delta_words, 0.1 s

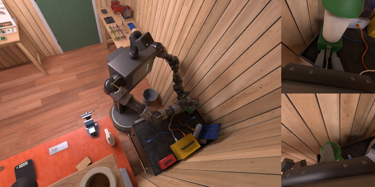R 620 1106 518, 81 52 28, 32 0 -95, 0. L 581 1238 562, 55 62 -56, -71 0 -70, 24. Base. Camera 1280, 8 88 47, 100 -9 0

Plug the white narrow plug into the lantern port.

R right 1 down 27 near 3 tipnear 1 tipleft 3 open 1 L left 1 down 1 away 1 open 1 B500500500
